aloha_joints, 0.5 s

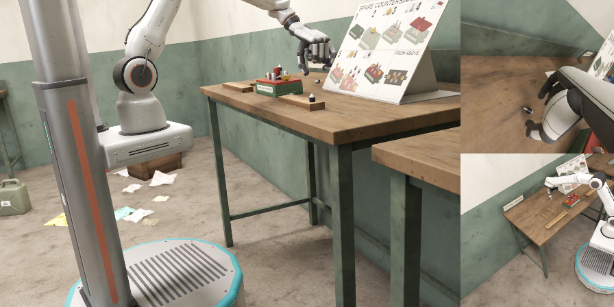R joints 1 30 81 -59 71 66, 736 -127 909, 0 0 -100, 36 -93 0, 36, tips 22 23 173, 23 100 158, 9 62 106, -14 57 94, -30 55 85. Torso joints 400. Base. Camera -375 -1227 1058, 50 82 -28, 83 -55 -11
[0.018, 0.517, 1.412, -1.038, 1.241, 1.150, 0.27, 0.022, 0.023, 0.173, 0.023, 0.100, 0.158, 0.009, 0.062, 0.106, -0.014, 0.057, 0.094, -0.030, 0.055, 0.085, 0.400, 0.000, 0.000, 0.000]

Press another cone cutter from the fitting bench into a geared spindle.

[0.020, 0.517, 1.419, -1.035, 1.228, 1.150, 0.11, 0.024, 0.041, 0.155, 0.025, 0.091, 0.157, 0.009, 0.062, 0.106, -0.014, 0.057, 0.094, -0.030, 0.055, 0.084, 0.400, 0.000, 0.000, 0.000]
